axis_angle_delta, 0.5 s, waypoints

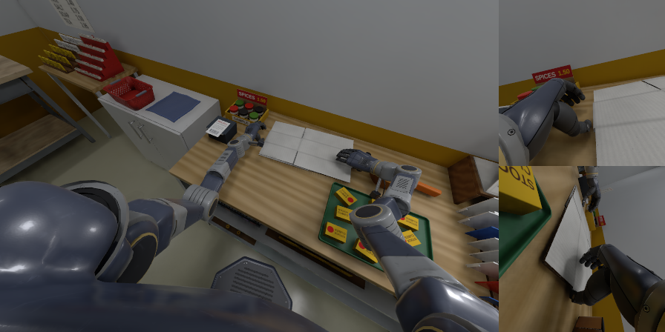R 692 -278 23, 62 8 -78, 18 96 24, 63, tips 14 7 124, 21 86 126, 4 85 125, -12 86 122, -28 88 110. L 759 145 31, 58 -39 -71, -81 -18 -56, 45, tips 12 -18 124, 21 -78 125, 4 -78 125, -12 -79 122, -27 -80 110. Base. Head 17 54. Camera 104 21 655, 56 17 -81, 30 -96 0

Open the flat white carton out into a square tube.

right position: 0.0 0.7 -0.1; rotation: 0.98 0.14 -0.14 0.2; gripper: 5.0; thumb: 0.4 0.3 0.2; index: 0.0 0.0 0.0; middle: 0.0 0.0 0.0; ring: 0.0 -0.1 0.0; little: 0.0 0.1 0.0
left position: -0.3 -0.4 -0.4; rotation: 0.51 0.79 -0.35 0.4; gripper: 6.1; thumb: 0.3 1.6 0.1; index: 0.0 0.0 0.0; middle: 0.0 0.0 0.0; ring: 0.0 0.0 0.0; little: 0.0 0.0 0.0
base: 0.0 0.0 0.0
head: 0.6 -0.3
